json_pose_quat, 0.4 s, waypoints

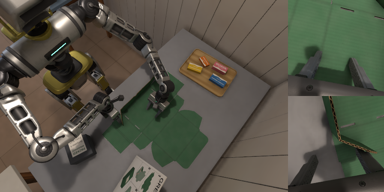R 345 -34 38, 17 -2 -98, 98 -10 17, 81. L 497 125 18, -4 -48 -88, -100 10 0, 59. Base. Camera 626 -119 926, -23 30 -92, 79 61 0
{"right": {"position": [0.345, -0.034, 0.038], "rotation": [0.064, 0.738, 0.669, 0.058], "gripper": 0.081}, "left": {"position": [0.497, 0.125, 0.018], "rotation": [0.182, 0.651, -0.718, 0.167], "gripper": 0.059}, "base": [0.000, 0.000, 0.000]}

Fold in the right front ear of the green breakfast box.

{"right": {"position": [0.364, 0.026, 0.036], "rotation": [0.037, 0.737, 0.674, 0.036], "gripper": 0.078}, "left": {"position": [0.492, 0.125, 0.004], "rotation": [0.179, 0.650, -0.720, 0.162], "gripper": 0.060}}
